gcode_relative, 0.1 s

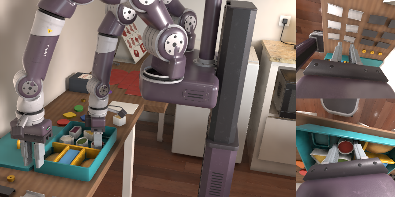R 292 95 36, 0 0 -100, -35 94 0, 47. L 360 424 147, -1 0 -100, 100 -1 -1, 24. Base. Camera -76 1163 669, 16 -92 -37, -98 -20 6

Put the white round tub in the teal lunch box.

T1 G91 G1 X0.0 Y-0.2 Z-0.7 A0.0 B0.0 C0.0 S57.6
